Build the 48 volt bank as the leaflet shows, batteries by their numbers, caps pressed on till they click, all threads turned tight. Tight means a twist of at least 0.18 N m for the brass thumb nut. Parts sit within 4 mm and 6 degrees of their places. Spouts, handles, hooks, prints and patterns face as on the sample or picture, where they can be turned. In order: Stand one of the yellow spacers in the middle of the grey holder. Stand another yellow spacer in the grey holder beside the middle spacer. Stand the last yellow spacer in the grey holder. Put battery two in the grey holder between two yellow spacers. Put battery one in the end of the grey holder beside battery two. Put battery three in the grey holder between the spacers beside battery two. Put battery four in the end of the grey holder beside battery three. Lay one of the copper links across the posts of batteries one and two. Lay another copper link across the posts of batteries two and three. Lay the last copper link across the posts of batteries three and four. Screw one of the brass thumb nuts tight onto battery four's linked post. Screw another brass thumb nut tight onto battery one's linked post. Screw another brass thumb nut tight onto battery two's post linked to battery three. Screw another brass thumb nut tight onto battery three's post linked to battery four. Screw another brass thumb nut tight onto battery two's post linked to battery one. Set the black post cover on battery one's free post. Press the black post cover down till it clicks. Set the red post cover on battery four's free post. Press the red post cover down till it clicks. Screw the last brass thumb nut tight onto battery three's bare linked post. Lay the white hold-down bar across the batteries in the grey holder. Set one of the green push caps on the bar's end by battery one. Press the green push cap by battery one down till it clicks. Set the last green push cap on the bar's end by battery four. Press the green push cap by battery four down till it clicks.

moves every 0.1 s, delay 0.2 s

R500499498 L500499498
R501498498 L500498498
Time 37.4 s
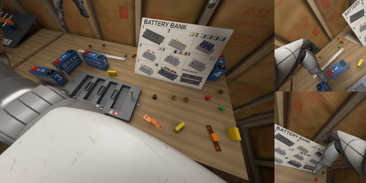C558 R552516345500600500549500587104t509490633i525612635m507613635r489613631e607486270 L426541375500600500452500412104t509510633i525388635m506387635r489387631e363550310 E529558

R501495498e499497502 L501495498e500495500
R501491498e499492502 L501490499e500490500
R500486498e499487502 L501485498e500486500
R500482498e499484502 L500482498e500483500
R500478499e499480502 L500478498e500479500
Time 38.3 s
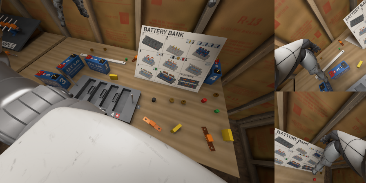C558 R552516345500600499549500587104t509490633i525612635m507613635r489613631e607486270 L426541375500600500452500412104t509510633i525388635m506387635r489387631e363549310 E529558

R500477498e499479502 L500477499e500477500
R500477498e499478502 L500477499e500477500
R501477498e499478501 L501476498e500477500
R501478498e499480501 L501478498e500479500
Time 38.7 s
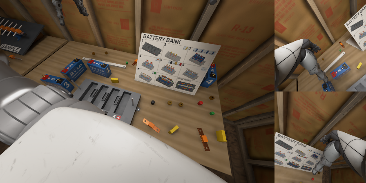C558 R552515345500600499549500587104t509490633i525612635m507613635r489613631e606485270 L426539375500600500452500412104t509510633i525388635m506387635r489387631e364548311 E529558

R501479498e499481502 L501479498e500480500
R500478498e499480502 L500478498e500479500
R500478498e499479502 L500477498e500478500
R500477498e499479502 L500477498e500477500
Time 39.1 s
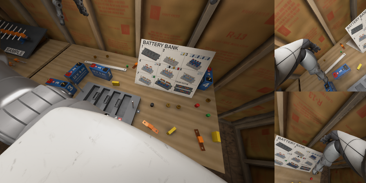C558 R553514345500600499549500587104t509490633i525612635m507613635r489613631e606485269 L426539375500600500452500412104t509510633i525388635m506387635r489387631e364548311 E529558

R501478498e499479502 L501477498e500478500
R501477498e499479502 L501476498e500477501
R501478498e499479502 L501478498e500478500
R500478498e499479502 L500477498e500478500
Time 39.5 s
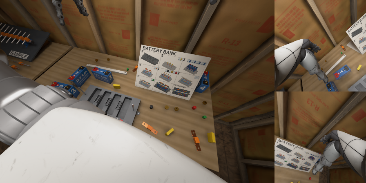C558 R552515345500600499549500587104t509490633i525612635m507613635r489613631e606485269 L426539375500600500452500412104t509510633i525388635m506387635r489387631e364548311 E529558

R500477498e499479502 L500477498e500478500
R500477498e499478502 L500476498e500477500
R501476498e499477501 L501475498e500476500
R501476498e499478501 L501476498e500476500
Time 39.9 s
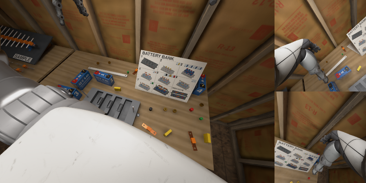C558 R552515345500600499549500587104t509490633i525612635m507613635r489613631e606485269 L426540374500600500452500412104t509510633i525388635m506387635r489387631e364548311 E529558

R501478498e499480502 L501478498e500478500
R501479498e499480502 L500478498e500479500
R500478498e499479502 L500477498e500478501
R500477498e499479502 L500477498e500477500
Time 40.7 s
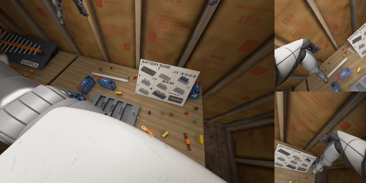C558 R552515345500600499549500587104t509490633i525612635m507613635r489613631e607485269 L426540374500600500452500412104t509510633i525388635m506387635r489387631e364548310 E529558

R501489498e500488502 L500489498e500489499
R501494498 L500494498
hold
hold
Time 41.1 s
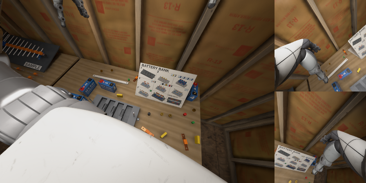C558 R552517345500600500549500587104t509490633i525612635m507613635r489613631e607486269 L426541374500600500452500412104t509510633i525388635m506387635r489387631e363550310 E529558

hold
L501498498
hold
E492499
E468496
R500499498 E439493
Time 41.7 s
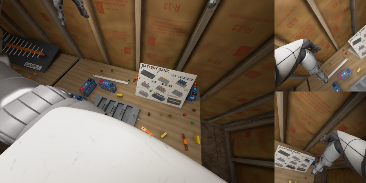C558 R553516345500600499549500587104t509490633i525612635m507613635r489613631e607486269 L426541374500600500452500412104t509510633i525388635m506387635r489387631e363550310 E529558

E417490
E415490
E436493
hold
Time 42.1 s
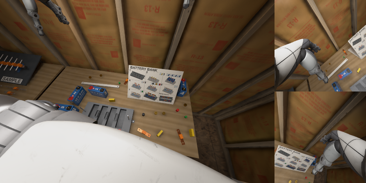C556 R524517354500600499526500596104t509490633i525612635m507613635r489613631e595486294 L393542353500600500474500403104t509510633i525388635m506387635r489387631e348550275 E515556

hold
hold
hold
hold
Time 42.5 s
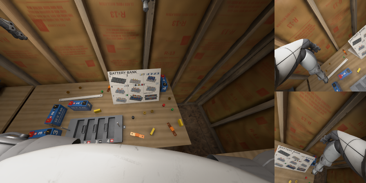C555 R502517357500600500509500600104t509490633i525612635m507613635r489613631e582487309 L374542333500600500491500400104t509510633i525388635m506387635r489387631e343550249 E505555

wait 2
B496503500
B486510500
B473518500
B461526500
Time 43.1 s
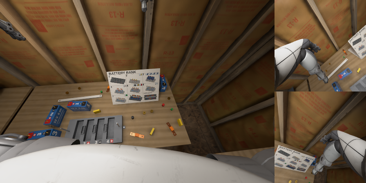C555 R502517357500600499509501600104t509490633i525612635m507613635r489613631e580487308 L374542333500600500491500400104t509510633i525388635m506387635r489387631e341550247 E505555

B454531500
B450534500
B451533501
B457529501
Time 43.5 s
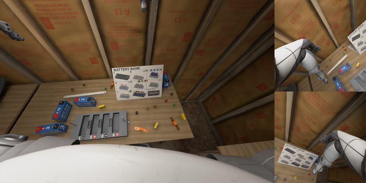C556 R501517355500600499509501600104t509490633i525612635m507613635r489613631e581486308 L373542331500600500491500400104t509510633i525388635m506387635r489387631e342551247 E505555

B467522500
B479514500
hold
hold
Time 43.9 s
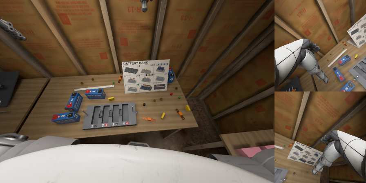C555 R503517358501600500509500600104t509490633i525612635m507613635r489613631e584487311 L375542334501600500491500400104t509510633i525388635m506387635r489387631e344550250 E505555

hold
hold
hold
hold
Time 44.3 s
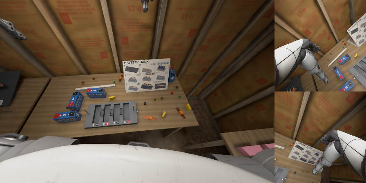C555 R502518357500600499509501600104t509490633i525612635m507613635r489613631e581487309 L374542333500600500491500400104t509510633i525388635m506387635r489387631e342550248 E505555

hold
hold
hold
hold
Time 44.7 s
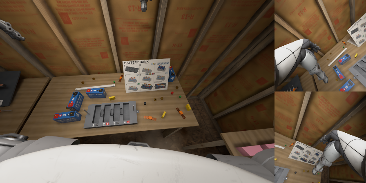C555 R502517357500600500509500600104t509490633i525612635m507613635r489613631e583487310 L374542333500600500491500400104t509510633i525388635m506387635r489387631e343551249 E505555

hold
hold
Lr499511501
Lr499545493
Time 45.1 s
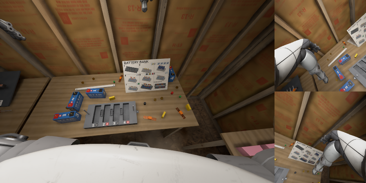C555 R502517357500600499509501600104t509490633i525612635m507613635r489613631e582487309 L374542333500600500491500400104t509510633i525388635m506387635r489387631e342550248 E505555

Li501500500r500563468
Lr501554444
Lr502525450
Lr501505472
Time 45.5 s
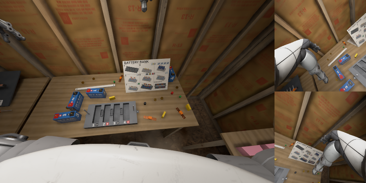C555 R502517357500600500509500600104t509490633i525612635m507613635r489613631e582487310 L374542333500600500491500400104t509510633i525388635m506387635r487432623e343550249 E505555

hold
Lt500498501i500501500r500500497
L503504501t501494501i500504501m500504500
L506511505500499500500t501491501i500508501m500507500
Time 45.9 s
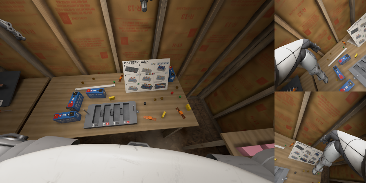C555 R502517357500600499509501600104t509490633i525612635m507613635r489613631e582487310 L374542333500600500491500400104t509510633i526388635m506387635r489457573e343550249 E505555

L511523512500497501500t502490500i500510500m500510500
L516535518501496501500t501493500i500511500m500511500
L520543522501496500500i500509500m500511500
L522546522501496500500t501498499i500509500m500511500
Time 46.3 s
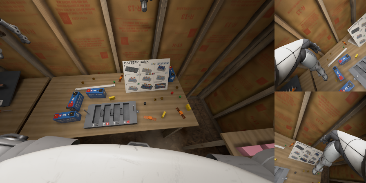C555 R502517357500600500509500600104t509490633i525612635m507613635r489613631e582487310 L376549337499600499494499400086t510499636i526398636m506396635r489457571e343552249 E505555

L523548521501495500500t501494500i500510500m500511500
L523549520501495500500t501491500i500510500m500511500
L524548519501496499500t502490500i500510500m500511500
L525549518501496499500t502490500i500510500m500511500
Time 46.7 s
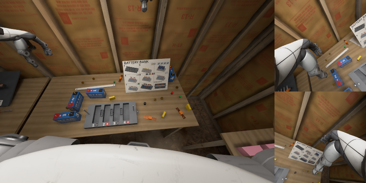C555 R502517357500600500509500600104t509490633i525612635m507613635r489613631e582487310 L385569346499600499500499400068t511494634i526410636m506410635r489457571e343552251 E505555

L526549517501495500500t502490500i500511500m500511500
L525550515501495500500t502490500i500506500m500505500e507527525
L526549514501495500500t502490500i500506500m500505500e511543527
L528550512501495500500t501494500i500502500m501500500
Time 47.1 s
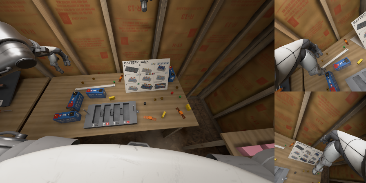C555 R502517357500600500509500600104t509490633i525612635m507613635r489613631e582487310 L394590354499600499507499400042t513482634i526423636m506424635r489457571e345556259 E505555

L529549510501496500500t501487497i499511497m500509497r500500499
L530550507501496500500t500499500i500502500m500502500r501500500
L530550505501495500500t500499500
L531549503501495500500t500493499i500502500m500502500r500500499
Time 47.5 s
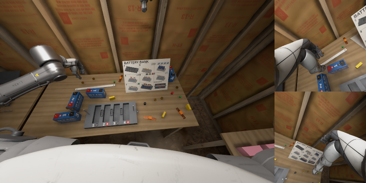C555 R502517357500600500509500600104t509490633i525612635m507613635r489613631e582487309 L404609359499600499513499401029t515473634i525428635m507427635r489457571e350571267 E505555

L531548500501496500500t503472491i498513496m500513495r500500497
L531548498501496500500t500500501i500498500m500499500r499500500
L532549496500495500500
L533548493500495500500r500500502
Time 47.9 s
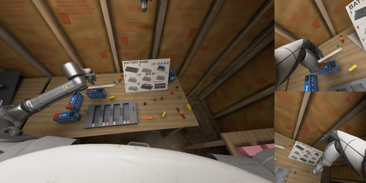C555 R502517356500600500509500600104t509490633i525612635m507613635r489613631e582487309 L416630361500600500520500402012t517462632i525434634m507433633r489457570e360591272 E505555

L533547492500495500500t499507501e530535500
L532547491501495500500e529531499
L528544491501496500500
L521539492500497500500
